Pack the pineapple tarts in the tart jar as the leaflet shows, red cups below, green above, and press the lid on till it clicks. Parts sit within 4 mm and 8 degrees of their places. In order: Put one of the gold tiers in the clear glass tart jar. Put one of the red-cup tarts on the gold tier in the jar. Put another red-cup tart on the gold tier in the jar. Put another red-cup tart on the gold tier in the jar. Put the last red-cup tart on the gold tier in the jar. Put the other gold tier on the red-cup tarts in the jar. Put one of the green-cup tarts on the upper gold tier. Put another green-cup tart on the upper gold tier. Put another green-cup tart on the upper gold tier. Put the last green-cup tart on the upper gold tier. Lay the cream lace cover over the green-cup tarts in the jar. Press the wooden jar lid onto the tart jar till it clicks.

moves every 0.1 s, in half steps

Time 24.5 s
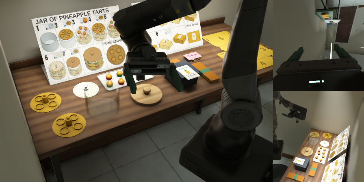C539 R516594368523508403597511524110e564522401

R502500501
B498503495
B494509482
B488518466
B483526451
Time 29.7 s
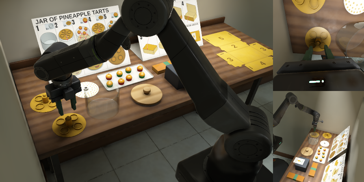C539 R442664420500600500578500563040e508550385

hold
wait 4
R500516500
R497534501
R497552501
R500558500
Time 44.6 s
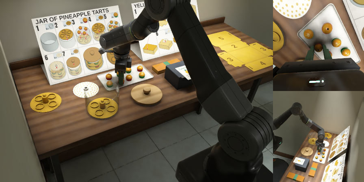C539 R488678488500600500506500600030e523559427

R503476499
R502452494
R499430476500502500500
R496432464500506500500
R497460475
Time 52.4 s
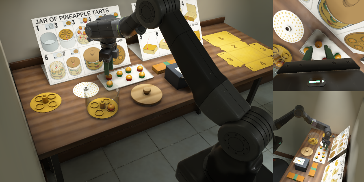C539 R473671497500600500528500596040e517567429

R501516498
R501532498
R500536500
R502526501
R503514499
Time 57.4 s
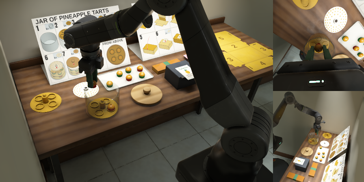C539 R462652447500600500528500596030e521543397

hold
hold
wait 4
R503518499
R501540498
R500568500
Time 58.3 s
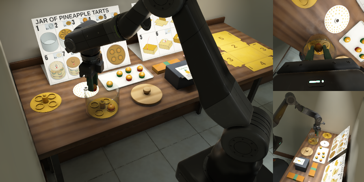C539 R462658447500600500528500596030e520544398

R503584499
R504582500
R503566499
R503546499
R503528499
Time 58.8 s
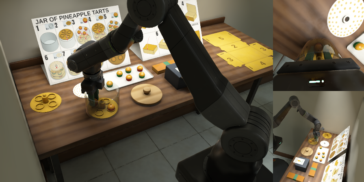C539 R462677447500600500528500596030e511553402

R503512499
hold
hold
hold
R503498499502500501510
hold
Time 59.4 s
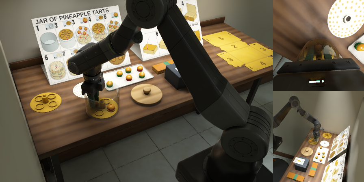C539 R462678447500600501528499596031e511553403

hold
R502498501
R502486501
R503464499
R503434499
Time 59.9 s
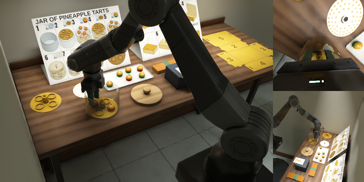C539 R462673447500600501528499596040e512552402

R503408499
R509402510500506500500
R523414529498514499500
R539438551498524499500
R553468570500532500500
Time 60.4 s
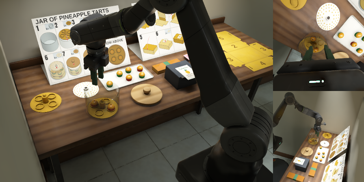C539 R468652455500600500540500592040e523543400

R561494582500536500500
R564512585500538500500
R563522583500538500500
R562528580500538500500
R562534580502538501500
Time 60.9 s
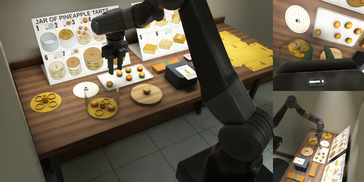C539 R484657478500600500570501572040e528546413

R560540579502536501500
R555544575500534500500
R550546567500534500500
R539542551503526499500
R524532530503514499500
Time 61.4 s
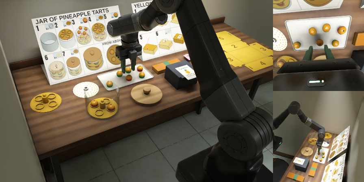C539 R496669495500600500587500549040e530554428

R511520511
R503508503
hold
hold
hold
hold
hold
R501498498
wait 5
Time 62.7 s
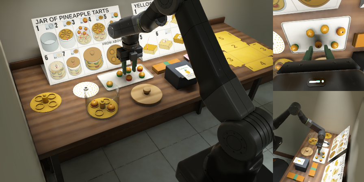C539 R497671496500600500587500549040e530556429

R502516496
R502534496
R501538498
R501528498499502502500
R502514496
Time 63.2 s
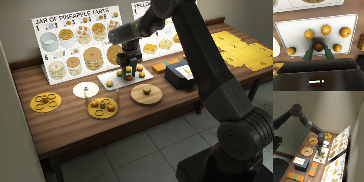C539 R497678496499600500588501548040e528560432

R503502499500500500500
hold
hold
R501500498500500500493
hold
hold
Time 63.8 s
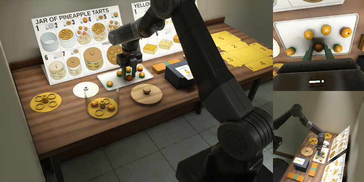C539 R497678496500600500588500548039e528560432

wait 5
R503498499500500500497
hold
hold
R501498498
hold
hold
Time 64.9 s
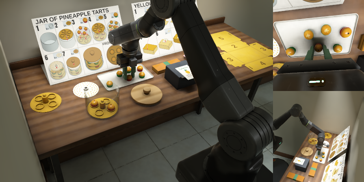C539 R497678496500600500588500548030e528560432

hold
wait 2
R501478498
R499456493500502500500
R490434476500512500500
R481426457500522500500
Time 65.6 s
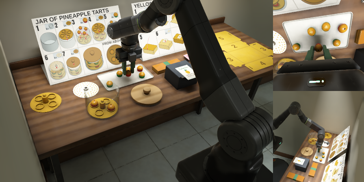C539 R495668493500600500590500543030e529555428

R474426439500528500500
R469436429500530500500
R463448422500530500500
R461456417500530500500
R462462415498530499500
